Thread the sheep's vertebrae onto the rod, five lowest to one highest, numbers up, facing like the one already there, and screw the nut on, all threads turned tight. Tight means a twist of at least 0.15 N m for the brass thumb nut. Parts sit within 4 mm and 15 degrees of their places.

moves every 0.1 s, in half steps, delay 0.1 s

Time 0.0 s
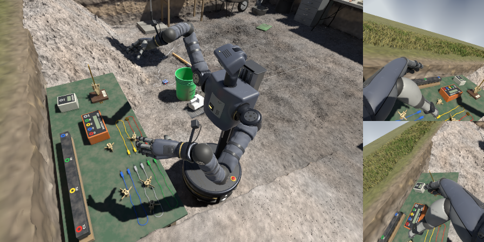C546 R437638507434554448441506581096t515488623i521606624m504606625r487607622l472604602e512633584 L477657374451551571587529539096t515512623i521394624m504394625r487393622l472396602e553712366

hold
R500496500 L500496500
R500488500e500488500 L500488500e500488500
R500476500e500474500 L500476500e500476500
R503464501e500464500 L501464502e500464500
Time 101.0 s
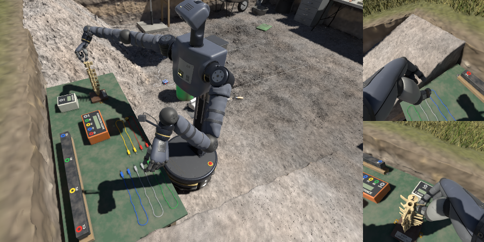C546 R329697577524590463417499444000t517540624i518554625m507545563r490543556l478542551e409651584 L470677355450586491478497598008t515470624i516437625m506456574r490460566l479461560e540696399

R500520500t501510497i500489496
Rt500503499i500496499
Rt500499500i501501500
R500500500t501498500i501502500
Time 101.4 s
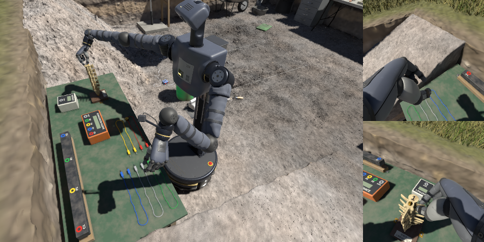C546 R329701577524590463417499444000t517539624i517555626m507545563r490543556l478542551e408652582 L470677355450586491478497598008t515470624i516437625m506456574r490460566l479461560e540696399

Rt500497500i500503500
Rt500496500i500504500
Rt499494500i499506500m500499505r500498504l501498503
Rt498495500i498505500m500498507r500499503l500499503
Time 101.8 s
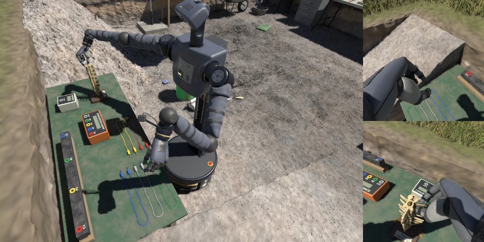C546 R329701577524590463417499444002t517535624i518559626m507545563r490543556l478542551e408652582 L470677355450586491478497598008t515470624i516437625m506456574r490460566l479461560e540696399

Rm500498507r500498506l500498505
Rm500500503r500500504l500499503
Rm500500502r500500504l500500503
Ri499500500m500500502r500500502l501500502
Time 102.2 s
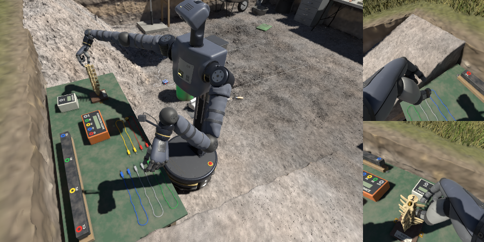C546 R329701577524590463417499444007t515531624i516563626m507543570r490541562l478539556e408652582 L470677355450586491478497598008t515470624i516437625m506456574r490460566l479461560e540696399

Rr500500502
Rm499500502r500500502l501500501
Rm499500502l500500501
Rr500499501l500500501
Rm500501501r500499501
R500492500m500501501
R500480500
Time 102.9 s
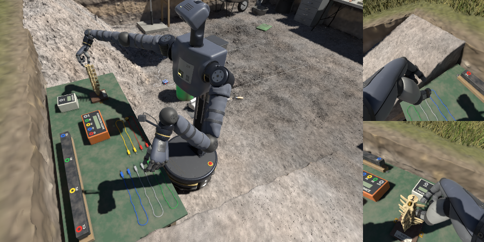C546 R329701577524590463417499444008t515531624i515563626m506543573r490540566l478539559e408652582 L470677355450586491478497598008t515470624i516437625m506456574r490460566l479461560e540696399

R500462500
R501448502
R504448498
R512460487503504501500
